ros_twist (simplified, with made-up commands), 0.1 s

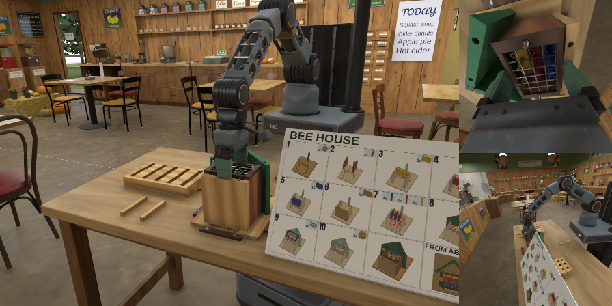R 598 78 161, 0 0 -100, 97 23 0, 92. Base. Camera 1210 562 468, -74 -59 -33, -62 78 -3

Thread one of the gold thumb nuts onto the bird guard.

twist: {linear: {x: 0.001, y: 0.001, z: 0.059}, angular: {x: 0.00, y: 0.00, z: 0.00}}
gripper: {position: 0.094}
cmd_vel: {linear: {x: 0.000, y: 0.000}, angular: {z: 0.00}}
